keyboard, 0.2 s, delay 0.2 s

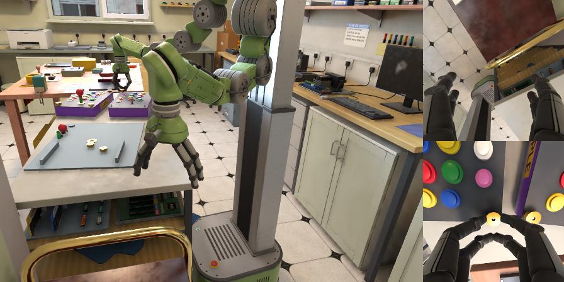R -500 421 1641, 0 100 0, -99 0 -13, 19, tips 18 -17 146, 18 18 146, -18 6 142, -18 -6 142. L -91 355 593, 0 100 0, -95 0 31, 126, tips 18 74 147, 18 -74 147, -18 -74 147, -18 74 147. Base. Camera 494, 1 41 91, 100 -3 0

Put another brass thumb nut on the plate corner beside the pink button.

R> d4 s3 e17 x14 thumb 0 -12 5 index 0 17 7 middle 0 7 3 ring 0 -6 3
